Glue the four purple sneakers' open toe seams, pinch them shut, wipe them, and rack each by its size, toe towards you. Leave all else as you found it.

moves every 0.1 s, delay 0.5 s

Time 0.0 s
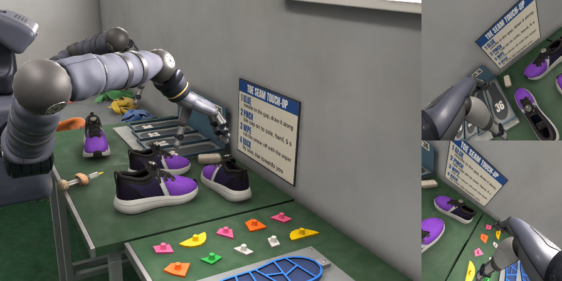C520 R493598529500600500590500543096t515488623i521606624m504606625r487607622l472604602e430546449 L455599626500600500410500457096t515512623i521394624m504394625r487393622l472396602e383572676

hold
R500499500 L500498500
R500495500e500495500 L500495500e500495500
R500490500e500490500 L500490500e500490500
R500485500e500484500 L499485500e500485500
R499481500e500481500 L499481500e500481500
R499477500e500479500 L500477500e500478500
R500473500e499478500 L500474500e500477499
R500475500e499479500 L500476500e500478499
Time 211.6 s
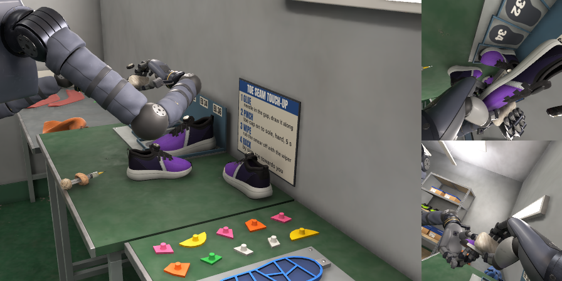C520 R441588648433554550471418549032t516523624i521570626m504569625r488568621l472566609e462589538 L431595650593466489467406513019t515470624i521434625m503438625r488443620l472412610e305615639

hold
hold
R495502494
R492501490499499501500
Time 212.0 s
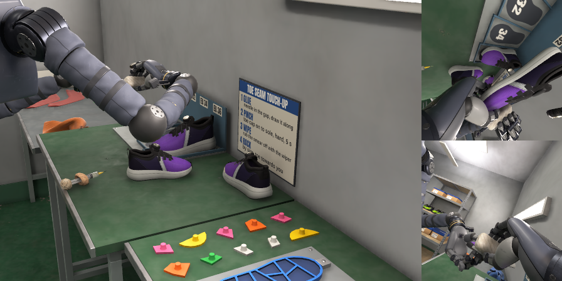C520 R438588642432554549470418549032t514523624i521570626m504570625r488569621l472566609e461589534 L430595649593466488468406513019t515470624i521435625m503438624r488444619l472412610e305615639

R496502496499498501500r501495499
R503502507 Lt495476490m502512494
R509502517499498500500e504499520
R512503520e505498524
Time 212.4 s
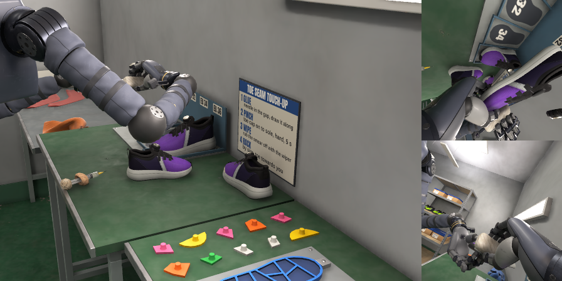C520 R437588642432554549470418549032t514523624i521570626m504570625r488569621l472566609e461589533 L430595649593466488468406513019t514470624i521435625m503438624r488443620l472412610e305615639

R511503519499499500500
R506502513499499501500
R500501503499499500500
R494500493499499500500
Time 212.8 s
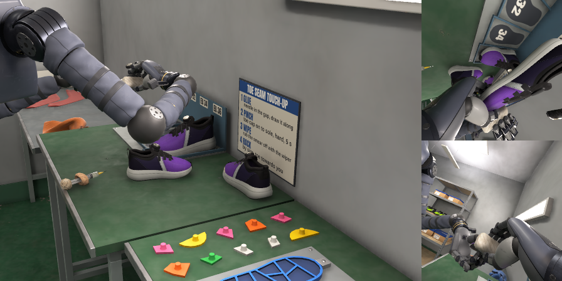C520 R437588641431554548470418548032t515523624i521570626m504570625r488569621l472566609e461589533 L430595649593466488468406513019t514470624i521435625m504438625r488443620l472412610e305615639

R489500485500498500500
R487500481
R487501482499498500500
R490501486t503527492i499483495
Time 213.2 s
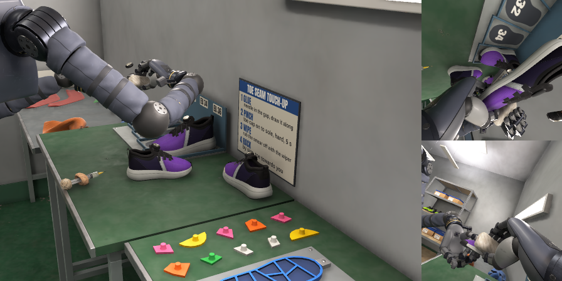C520 R441588648429554546470418549032t516523624i521570626m504570625r488569621l472566609e462589541 L431595650593466489467406513019t514471623i521435625m505438625r488443620l472412610e305614639

R496502497499498501500
R503502508499498501500 Lt497475491m500512495
R508503516e504499520
R510503520499499500500
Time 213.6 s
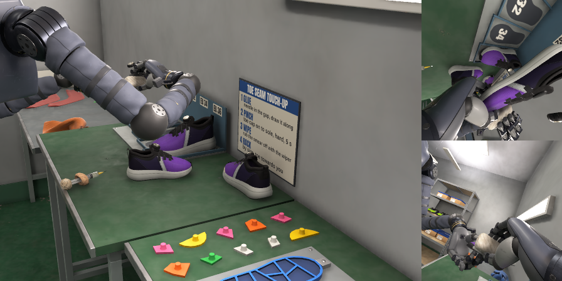C520 R438588642429554545468418548032t514523624i521570626m504570625r488570621l472566609e462589537 L430595649593466488468406513020t514471623i521435624m505438624r488443620l472412610e305614639

R509503518499498500500
R506503513
R500502503499499500500
R495500493499499500500
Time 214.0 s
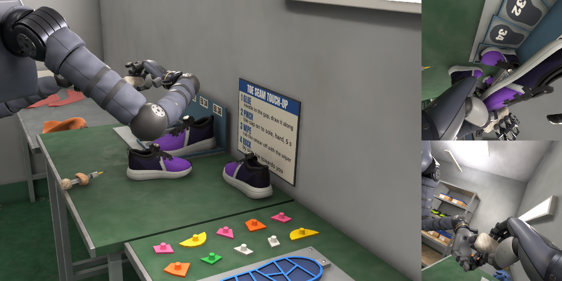C520 R438588642427554543468418548032t516523624i521570626m504570625r488569621l472566609e462589536 L430595649593466488468406513019t513471623i521435624m505438624r488442620l472412610e305614639

R490500485
R488500481500498501500 Lt498475491
R488500481
R491500485499498500500
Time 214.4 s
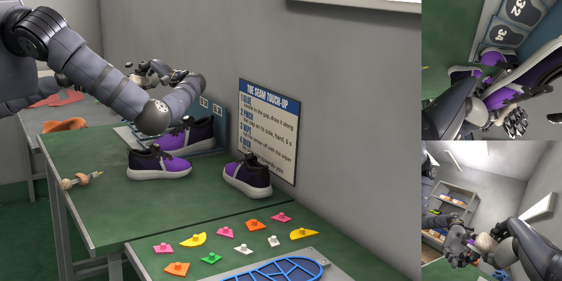C520 R441588648426554541467419548032t517523624i520570626m504569625r488568621l472566609e463589545 L431595650593466489468406513019t514471623i521435624m505438625r488442620l472412610e305614639

R497499492
R504497497
R509491501498501498500e508490500
R511484503497503494500e513483499
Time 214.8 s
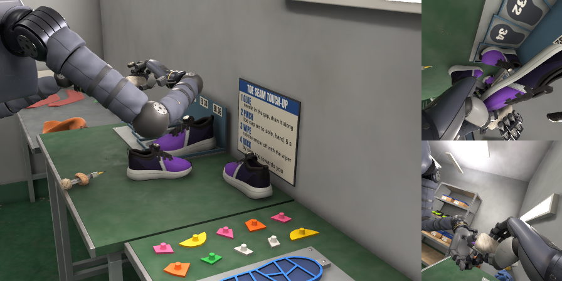C520 R438588642426553540467418547032t514523624i520570626m504570625r488570621l472566609e462589540 L430595649593466488468406513020t513471623i521435625m504438625r488443620l472412610e305614639

R507474503495505489500e517474495
R502467504493507485500
R499470504493507485500 Lt499474491
R499478503495505488500
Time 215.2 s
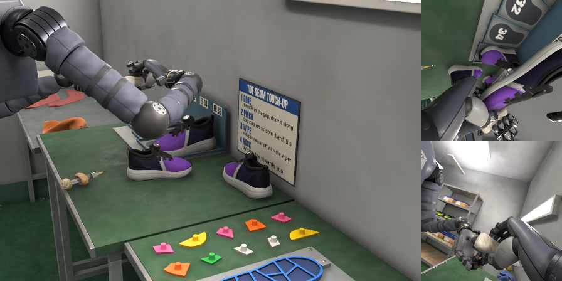C520 R438587639426554539466419548032t515523624i520570626m504570625r488569621l472566609e463588537 L431595649593465488467407513020t514471623i521435625m504438625r488443620l472412610e305614639

R500489501498503494500
R500496500
hold
hold
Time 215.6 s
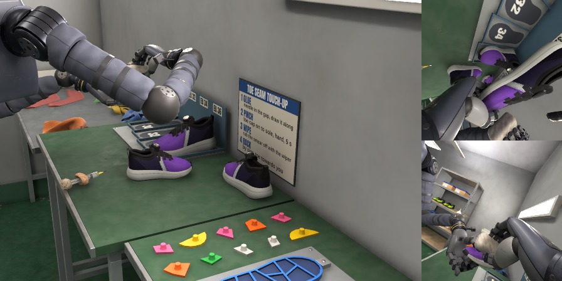C520 R441578641437567539458428556032t516523624i520570626m504569625r488569621l472566609e469578535 L431594649593465488467407513020t514471624i521435625m504438625r488443620l472412610e305614639

hold
hold
hold
R499500500
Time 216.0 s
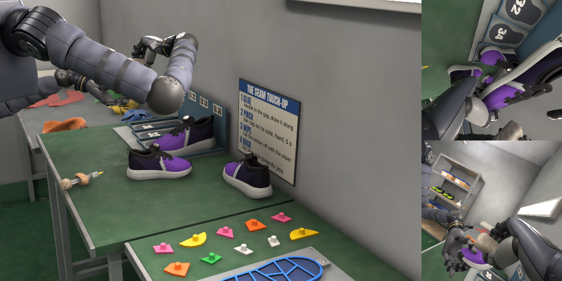C520 R442572642447575539454436561032t516523624i520570626m504569625r488569621l472566609e472572535 L431595649593465488467407513020t514472624i521435625m505438625r488443620l472412610e305614639

hold
hold
hold
R505503498499500499500
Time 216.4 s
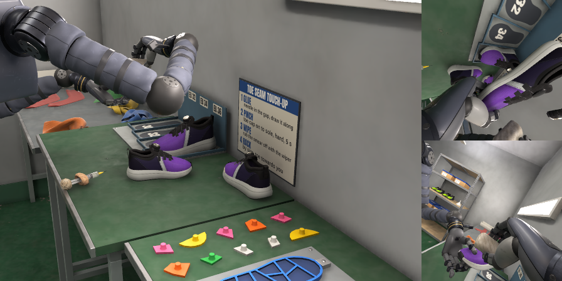C520 R441572642447575539454436561032t516523624i520570626m504569625r488569621l472566609e472572535 L431595649593465488467407513020t514472624i521435625m505438625r488443620l472412610e305614639

R511506495498501498500
R520511491497502498500r499496499
R527515487497503497500
R534519485496504496500
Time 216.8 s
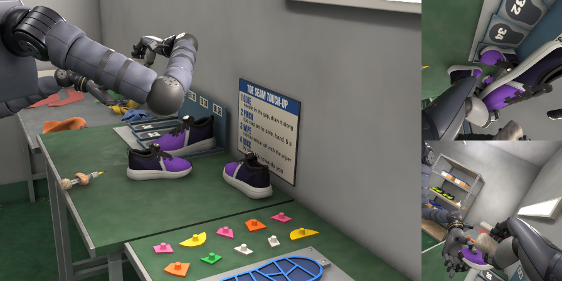C520 R441572642447575539454435561032t516523624i520570626m504569625r488569621l472566609e472572535 L431595649593465488467407513020t515472624i521435625m505438625r488443620l472412610e305614639

R539523483495505495500e501490485
R541525483494506495500
R540527484494506495500
R539529486493506494500
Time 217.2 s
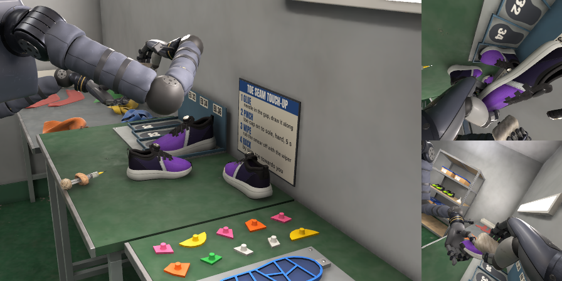C520 R448576639449578538454439564032t516523624i520570626m504569625r488569621l472566609e472571533 L431595649593465488467407513020t515472624i521435625m505438625r488443620l472412610e305614639

R538531488493506493500
R537533489492506493500
R536534491492507493500
R533535494492508493500
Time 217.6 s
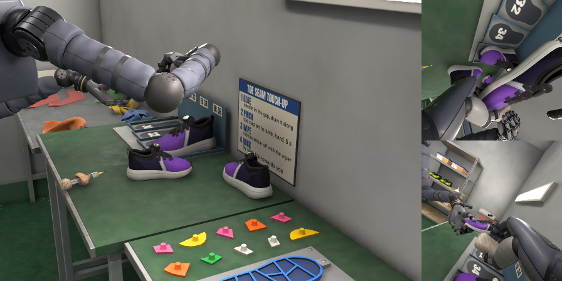C520 R465586632458583535455447572032t516523624i520570626m504569625r487569621l472566609e472568526 L431595649593465488467407513020t515472624i521435625m505438625r488443620l472412610e305614639

R530537497492508492500e501502507
R526540501491508492500e501504511
R523543505490509491500e500507514
R516545510490509491500e499510517
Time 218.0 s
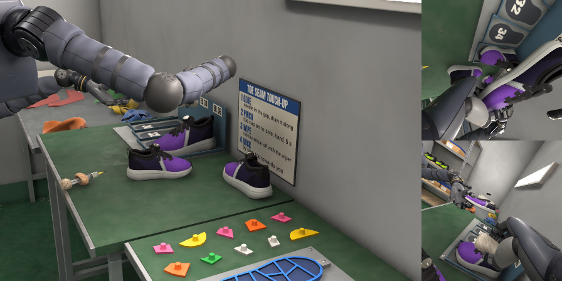C520 R482600627469590529458459581032t516523624i520570626m504569625r487569621l472566609e472567526 L431595649593465488467407513020t515472624i521435625m505438625r488443620l472412610e305614639

R511545514490509491500
R504544519491509491500
R499542521491509491500
R496537519493507493500
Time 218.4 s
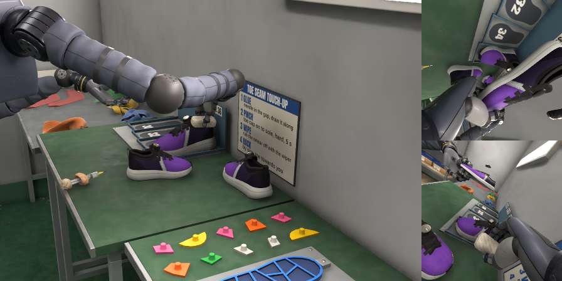C520 R495617626482596520464474590032t516523624i520570626m504569625r487569621l472566609e473569529 L431595649593465488467407513020t515472624i521435625m505438625r488443620l472412610e305615639

R495531516495505494500
R496524510497504496500
R497517506t500527492
R498511501
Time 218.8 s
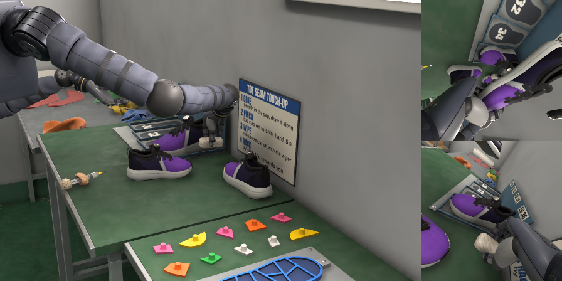C520 R499637632496600507474492596032t516523624i520570626m504569625r487569621l472566609e472574538 L431595649593465488467407513020t515472624i521435625m505438625r488443620l472412610e305615639

R499507500500500499500
hold
hold
hold
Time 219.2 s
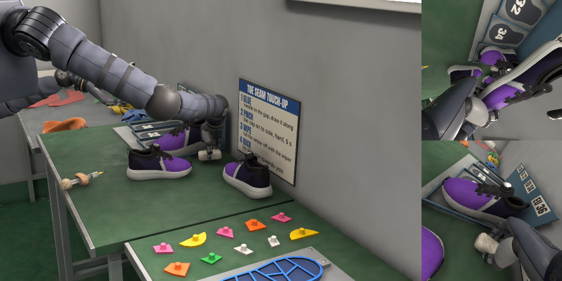C520 R498649637503600500481500598032t516523624i520570626m504569625r487569621l472566609e469579546 L431595649593465489467407513020t515472624i521435625m505438625r488443620l472412610e305615639

hold
Rt500514497i500491498m500496499r500498499
Rt501500500i500499500m500499500r500499500
Rt500499500i500502500m500502500r500502500l500502500
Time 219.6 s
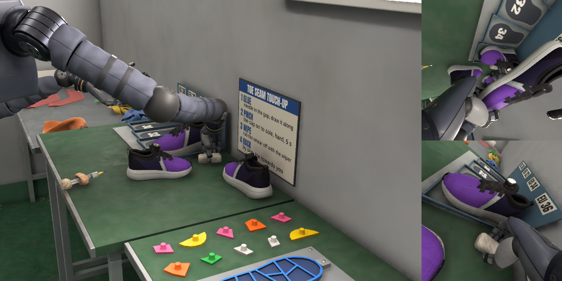C520 R498652637504600500481501598032t515522624i520569626m504569625r487569621l472566609e468581547 L431595649593465488467407513020t515472624i521435625m505438625r488443620l472412610e305615639

Rt500498500i500503500m500503500r500503500l500503500
Rt500497500i500504500m500504500r500505500l500505500
Rt500493500i500508500m500508500r500508500l500512500
Rt499492500i500509500m500509500r500510500l501513500
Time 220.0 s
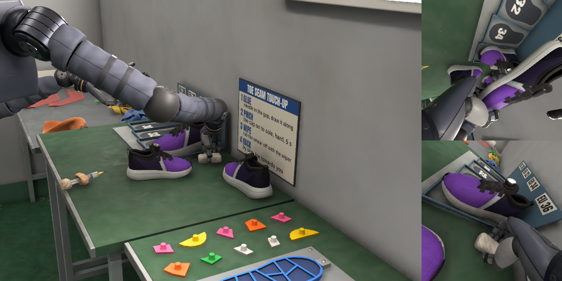C520 R498652637504600500481501598033t515522624i520569626m504569625r487569621l472566609e468581547 L431595649593465488467407513020t515472624i521435625m505438625r488443620l472412610e305615639

Rt499495500
Rl500506500
Ri501501500
hold
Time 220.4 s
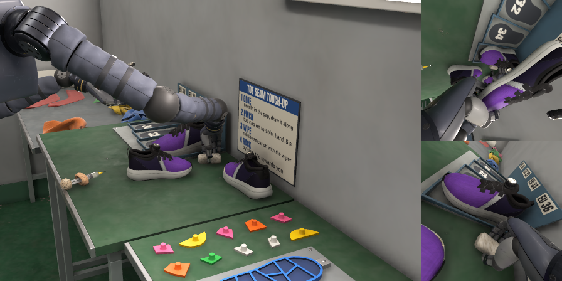C520 R498652637504600500481501598040t516518625i520573626m504573626r487572621l472570609e468581547 L431595649593465488467407513020t515472624i521435625m505438625r488443620l472412610e305615639

hold
hold
hold
R499495500t500492500i500508500m500508500r500509500l501505500
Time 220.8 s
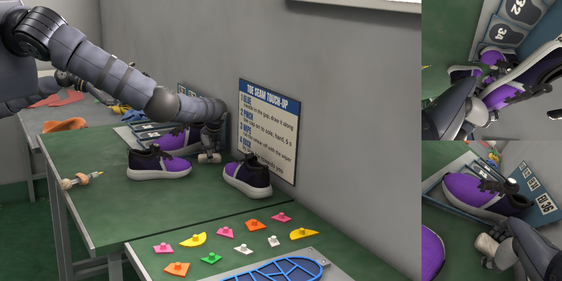C520 R498652637504600500481501598054t515512625i520581626m504581626r487581621l473583609e468581547 L431595649593465488467407513020t515472624i521435625m505438625r488443620l472412610e305615639

R499488500t500484500i500516500m500517500r501515500l501512497 Lt499474490m500511495r501501500
R500478499t500484500i500515500r501514500l500512497
R500470499499499500500r500510500l500509496
R501460499499498500500e511480492
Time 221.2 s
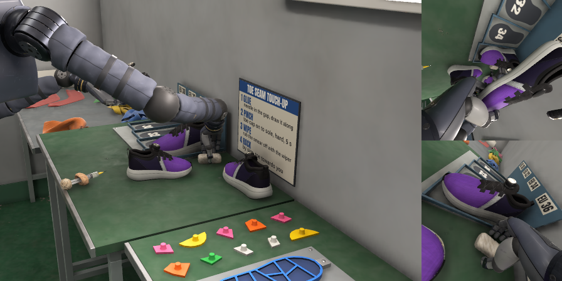C520 R498652637504600500481501598054t515512625i521581626m504581625r487581621l472584609e468581547 L431595649593465488467407513020t515472624i521435625m505438625r488443620l472412610e305615639

R500453500499497500500
R500448499499497500500
R499447498499496501500l500500501
R500446498499496501500
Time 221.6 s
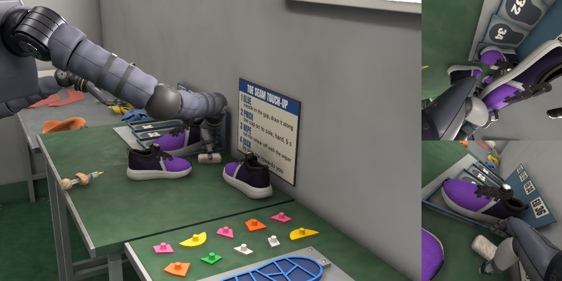C520 R498648637504600500481501598082t515499625i521595626m504595626r488594621l473593608e470579546 L431595649593465488467407513020t515471624i521435625m504438625r488443620l472412610e305615639

R500446499499496500500
R500446499498496500500
R499446498498496500500l499502499
R500446498498496500500e506479506
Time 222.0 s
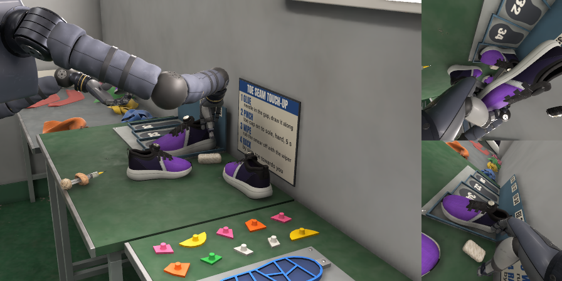C520 R498626637505600499477502597088t515495625i521598626m504598626r487599621l472599605e474570542 L431595649593465488467407513020t515471623i521435625m504438625r489443620l472412610e305615639

R500446498499495500500e506478509
R500446498499495500500
R499448499498496500500l500502499
R497450500498495500500
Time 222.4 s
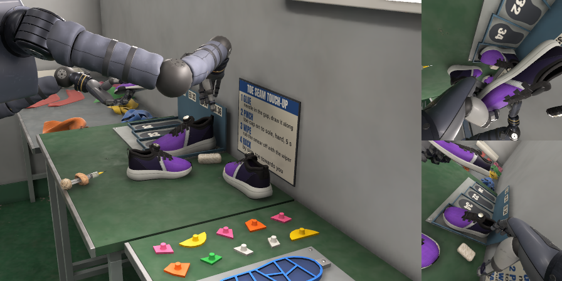C520 R498605636505600497472504596088t515495625i521598626m504598626r487599621l473597606e477562542 L431595649593465488467407513020t515471623i521435625m504438625r489443620l472412610e305615639

R493454502497492500500
R487464505496488500500 Lt497475491i500518493
R479474509495484500500
R470485514493480499500
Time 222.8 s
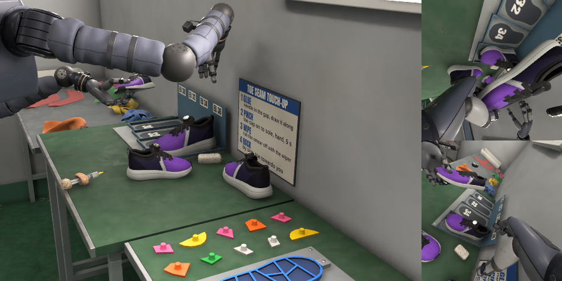C520 R498579635505600496465506593088t515495625i521598626m504598626r487599621l472597606e479554545 L431595649593465488467407513020t515471623i521435625m504438625r489443620l472412610e305614639

R463493518493479499500
R458498522493479500500
R455499524494480500500e491491536
R453500526494482499500e490485533
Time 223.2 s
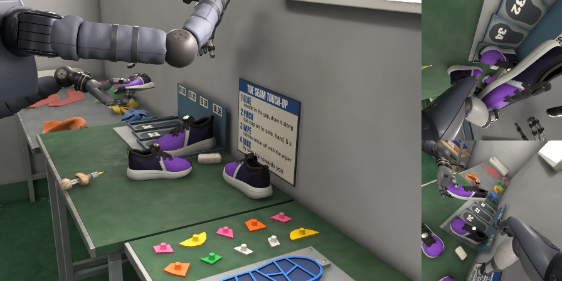C520 R494562636506599492452510587088t515495625i521598626m504598626r487599621l473597606e480546554 L431595649593465488467407513020t515471624i521435625m504438625r489443620l472412610e305614639

R453501526495485499500e488488533
R453503526496486500500e485494535
R454506527496486500500e484492534
R455510527496487500500e482493533
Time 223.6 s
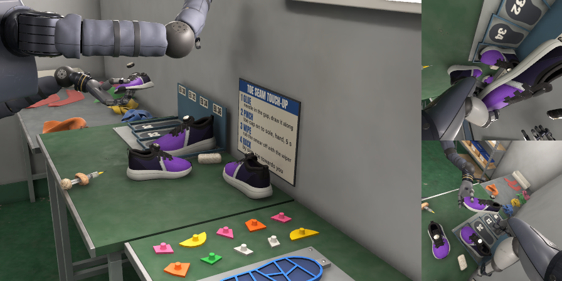C520 R478559644511598484428519567088t515495625i521598626m504598626r487599621l473597606e478543569 L431595649593465488467407513020t515471624i522435625m504438625r489443620l472412610e305614639

R455512527497489500500e479498534
R455516526497490500500e476502534
R457517525497491500500
R462516523497492500500
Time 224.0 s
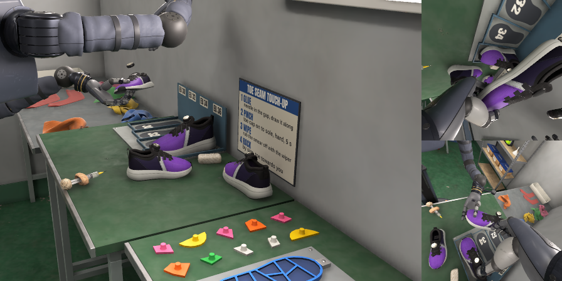C520 R458559655516597480415524546088t515495625i521598626m504598626r487599621l473597606e472538583 L431595649593465488467407513020t515471624i522435625m504438625r489443620l472412610e305615639

R468514519498493500500e478495523 Le500501500
R477510514499494500500e483493516
R486506509e489497510
R493503504500498500500
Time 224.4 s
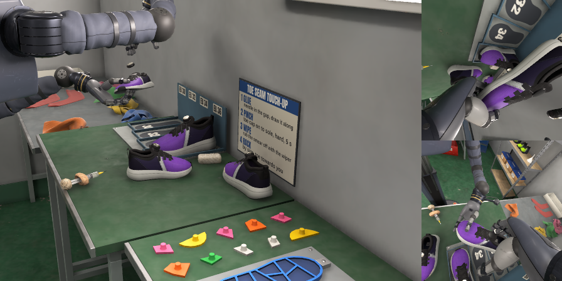C520 R441564666520596478409526532088t515495625i521598626m504598626r487599621l473597606e463537598 L431595649593465488467407513020t515471624i522435625m504438625r489443620l472412610e305615639

hold
R500500499
hold
R500500499
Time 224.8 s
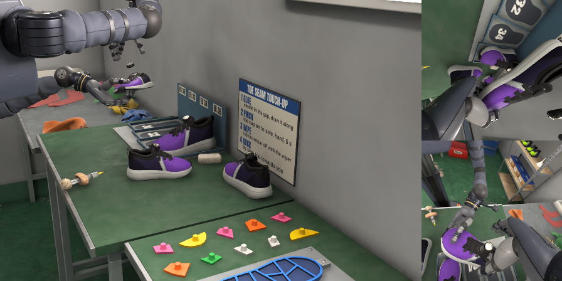C520 R427571675522595477406527520088t515495625i521598626m504598626r487599621l473597606e453536609 L431595649593465488467407513020t515471624i522435625m504438625r489443620l472412610e305615639

R501506498
R503515496500499500500
R505524494499499499500
R506531492499499499500
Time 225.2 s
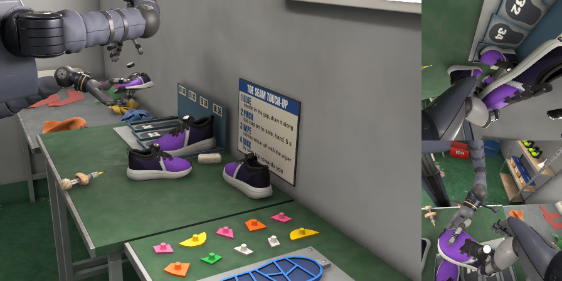C520 R426571675523595477406527519088t515495625i521598626m504598626r487599621l473597606e451536610 L431595649593465488467407513020t515471624i522435625m504438625r489443620l472412610e305615639

R507532492
R508531492500499500500
R506526493
R505520494
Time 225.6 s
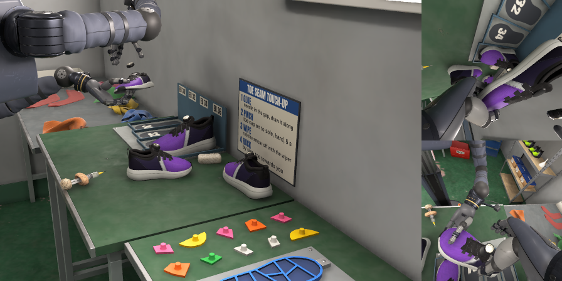C520 R427576674523595477406527518088t515495625i521598626m504598626r487599621l473597606e452538609 L431595649593465488467407513020t515471624i522435625m504438625r489443620l472412610e305615639

R503513497
R502508498
R500504499
R500501499
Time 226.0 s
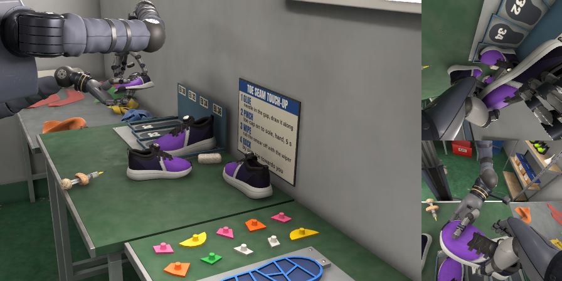C520 R430589671524594476406528517088t515495625i521598626m504598626r487599621l473597606e455545606 L431595649593465488467407513020t515471624i522435625m504438625r489443620l472412610e305615639

hold
hold
hold
hold
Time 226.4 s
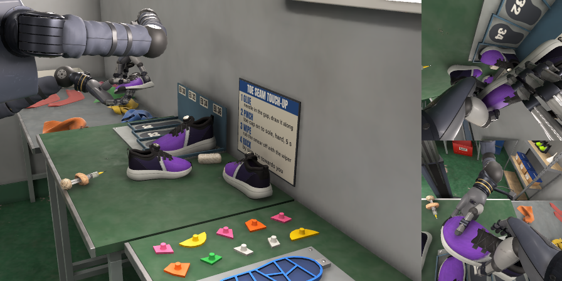C520 R431594669524594476406528517088t515495625i521598626m504598626r487599621l473597606e457549604 L431595649593465488467407513020t515471624i522435625m504438625r489443620l472412610e305615639

Rt500504500i500497500m500495500r500495500l500495502
hold
Rt500504500i500497500r500495500l500495502
Rt500503500i500497500m500495500r500495500l499494501
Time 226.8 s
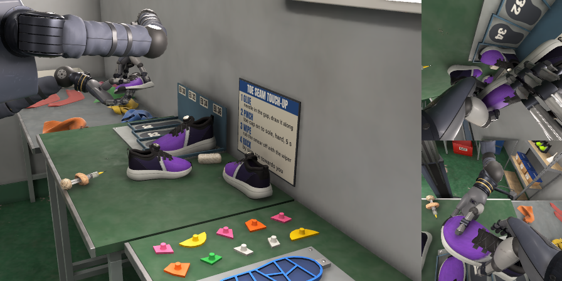C520 R431595669524594477406528517088t515495625i521598626m504598626r487599621l473597606e457549604 L431595649593465488467407513020t515471624i522435625m504438625r489443620l472412610e305615639

Rt500503500m500495500r500495500l499496500
Rt500503500i500497500m500495500r500495500l499497500
Rt500503500i500497500m500495500r500495500l500501499
Rt500503500m500495500r500495500l499503498
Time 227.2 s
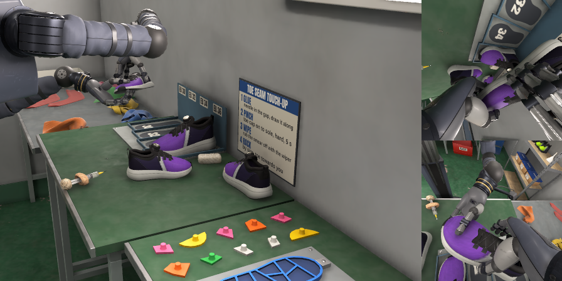C520 R431595669524594476406528517081t515498625i521595626m504594625r487595621l473591609e457549604 L431595649593465488467407513020t515471624i522435625m504438625r489443620l472412610e305615639

Rt500503500i500497500m500495500r500495500
Rt500503500m500495500r500495500l499508498
Rt500498500i500497500m500495500r500495500
Ri500497500m500495500r500495500
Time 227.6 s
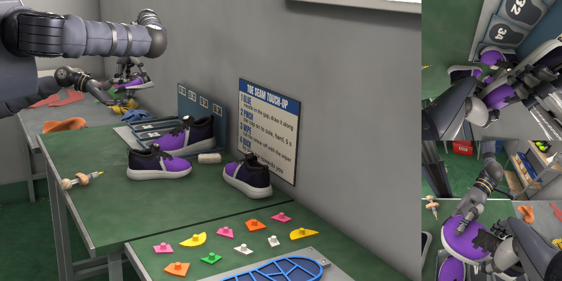C520 R431594669524594477406528517073t515502625i521592626m504588626r487589621l473583611e457549604 L431595649593465488467407513020t515471624i522435625m504438625r489443620l472412610e305615639

Rm500500499r500501500
Rt500499500i500497500m500501500
Rt500499500i500497500 Lm501510496r500502499
Ri500497499
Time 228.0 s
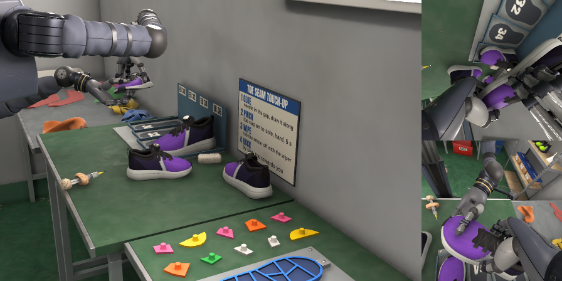C520 R431594669524594477406528517067t515504625i521589626m504582626r487583621l473586610e457549604 L431595649593465488467407513020t515471624i522435625m504438625r489443620l472412610e305615639

Ri500496500
Ri500501500m500499500
Rt500512501i500495500m500496499r500498500
Rt501525500i500489499m500493499r500497500l500499500
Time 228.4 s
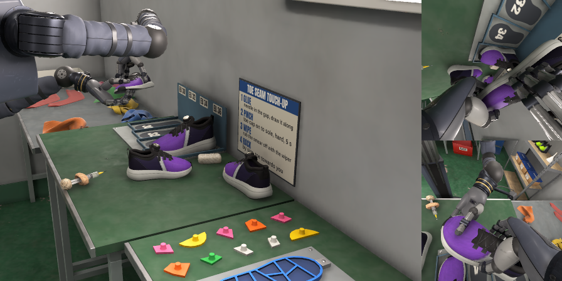C520 R431594669524594477406528517067t515501625i521586626m504581625r487583621l472590609e457549604 L431595649593465488467407513020t515471624i522435625m504438625r489443620l472412610e305615639

Rt502533497i499484498m500491498r500496500
Rt502530497i499483498r500496500l500499500
Rt502530497i499482498m501490498r500495500l500498501
Rt502529496i500481497m501489498
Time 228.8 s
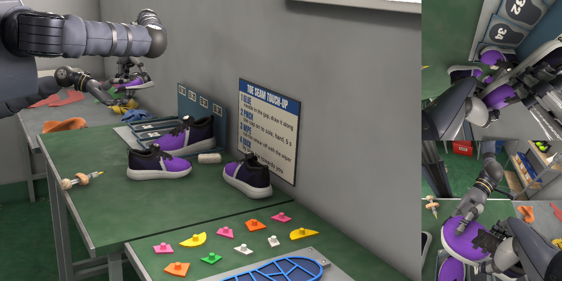C520 R431595669524594477406528517067t515501625i521584626m504581626r487583621l472590609e457549604 L431595649593465488467407513020t515471624i522435625m505438625r488443620l472412610e305615639

Rt502529495i500481497m501489498r501495499
R500500500t502529495m500489498r501495499l500501500
Rt502530494i499481496m500488497r500495499e501496500
Rt502531493i499480496m500486497
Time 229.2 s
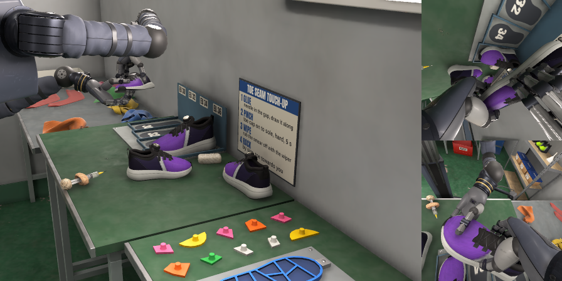C520 R431594669524594476406528517058t515507625i521582625m504579625r487581622l473589609e457549604 L431595649593465488467407513020t515471624i522435624m505438625r488443620l472412610e305615639

hold
Rt502531493r500496500l500499500
Lt498480494i499513496m500508497
Lt499493499i500504499m500503499r500501500
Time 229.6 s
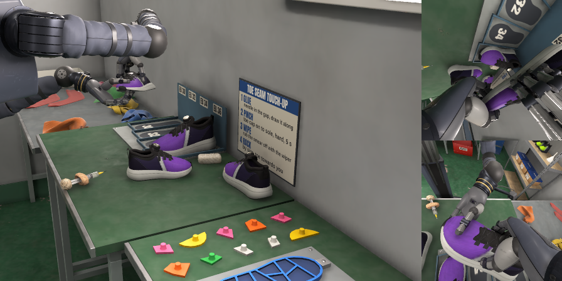C520 R431595669524594476406528517049t515511625i521577625m504575625r488577621l473588610e457549604 L431595649593466488467407513020t515471624i522435624m505438625r488443620l472412610e305615639

Rm500492498r501497500l500501500 Lt500501500i500499500m500499500r500499500
Lt500501500i500498500m500498500r500498500l500498499
Rt502534491i499484496m500490498r500497500l501501500 Lt499502500i500498500m500497500r500496500l500496499
Lt499502499i500499499m500497499r500495500l500495498
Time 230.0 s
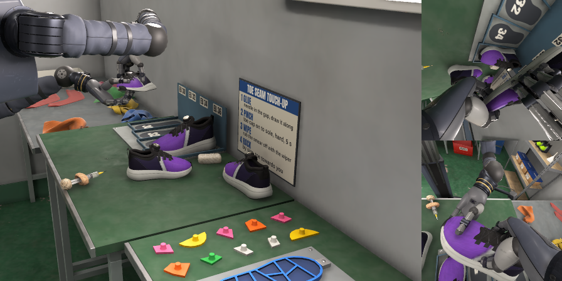C520 R431594669524594476406529517044t515513625i521573625m504571625r487574621l472587610e457548604 L431595649593466488467406513020t515472624i522435624m505438625r488442620l472412610e306615639

Rt503532492i499483497m501489498r500497500l501498500 Lt498510499i500490500m500486499r500483501l500490496
Lt498521499i500479500m500477499r500477501l499486494
Ri500483496m501489497r500496499l500498500 Lt499521500i500474499m500479500r500480502l499488494
Lt500512500i499483499r499485500l499491496
